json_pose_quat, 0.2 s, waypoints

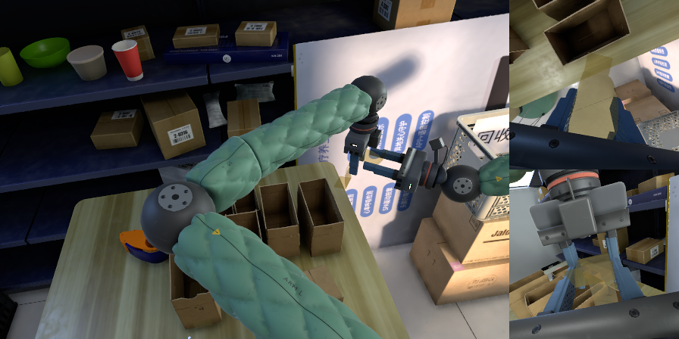R 734 353 339, 36 93 0, 93 -36 0, 48. L 746 385 311, 0 -1 -100, 93 -36 0, 48. Camera 25 492 979, 70 17 -69, 15 -99 -9
{"right": {"position": [0.734, 0.353, 0.339], "rotation": [0.402, -0.583, -0.400, -0.582], "gripper": 0.048}, "left": {"position": [0.746, 0.385, 0.311], "rotation": [0.004, 0.825, 0.566, -0.002], "gripper": 0.048}}

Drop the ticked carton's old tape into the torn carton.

{"right": {"position": [0.734, 0.352, 0.339], "rotation": [0.403, -0.582, -0.400, -0.582], "gripper": 0.038}, "left": {"position": [0.747, 0.385, 0.311], "gripper": 0.037}}
